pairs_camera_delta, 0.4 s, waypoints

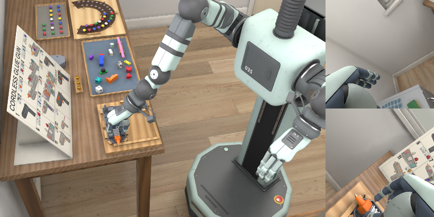R -155 84 1333, -7 69 72, -96 15 -25, 13, tips 13 22 104, 13 57 105, 6 37 58, -9 34 52. L 279 139 971, -4 68 73, 80 -42 43, 81, tips 13 10 103, 18 -89 104, 3 -89 105, -11 -90 102. Base. Camera 1096, 4 -68 -73

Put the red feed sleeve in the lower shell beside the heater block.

R: position x=+1 y=-105 z=+76 rotation rx=+2.4 ry=-17.1 rz=-18.6 grip=+2 thumb thumb_x=+0 thumb_y=-2 thumb_z=+0 index index_x=-1 index_y=+2 index_z=+0 middle middle_x=+0 middle_y=+0 middle_z=+4 ring ring_x=+0 ring_y=+0 ring_z=+2 | L: position x=+0 y=-1 z=+0 rotation rx=-0.1 ry=+0.0 rz=+0.0 | base forward=+0 left=+0 turn_left=+0.0
